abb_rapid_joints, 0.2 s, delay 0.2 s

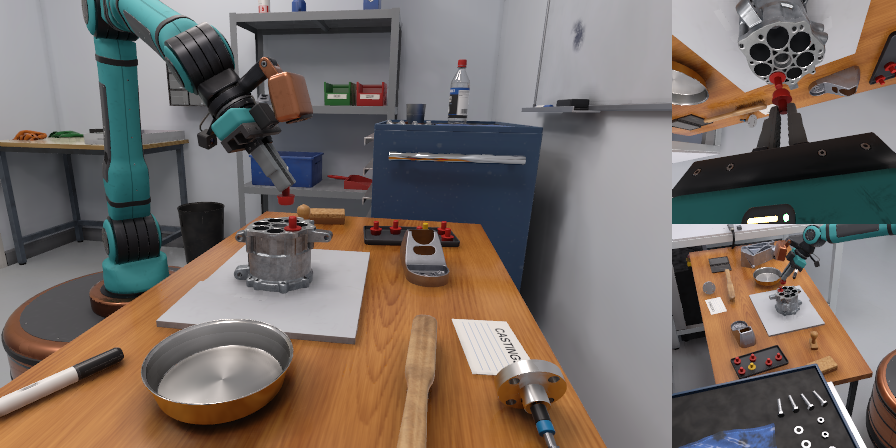R joints 42 4 106 31 43 -53, 654 -433 180, 59 -7 -80, 12 99 1, 11. Camera 834 -1044 287, -15 95 -27, 99 16 1
MoveAbsJ [42.2,4.3,106.0,30.8,42.8,-52.8], vmax, fine, tool0;
g_MoveTo 11.2;

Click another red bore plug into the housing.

MoveAbsJ [44.1,5.3,106.8,31.9,42.2,-56.0], vmax, fine, tool0;
g_MoveTo 0.1;
